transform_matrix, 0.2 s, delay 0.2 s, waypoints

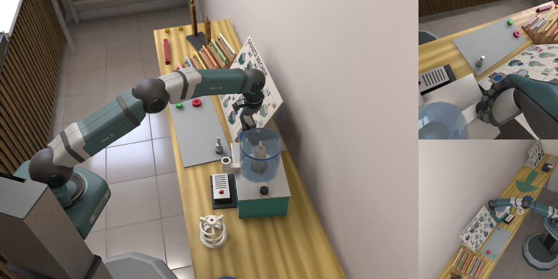R 514 -469 960, -43 -42 -80, 59 54 -60, 19, tips 15 30 125, 24 63 126, 7 65 126. Base. Camera -386 -654 1954, 63 25 -74, 31 -95 -6
matrix: -0.681 0.590 -0.434 0.514 0.732 0.539 -0.416 -0.469 -0.011 -0.601 -0.799 0.960; gripper: 0.019; thumb: 0.015 0.030 0.125; index: 0.024 0.063 0.126; middle: 0.007 0.065 0.126
base: 0.000 0.000 0.000

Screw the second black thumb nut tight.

matrix: -0.993 -0.094 0.075 0.505 -0.120 0.792 -0.598 -0.466 -0.003 -0.603 -0.798 0.961; gripper: 0.022; thumb: 0.015 0.031 0.125; index: 0.023 0.064 0.126; middle: 0.007 0.064 0.126
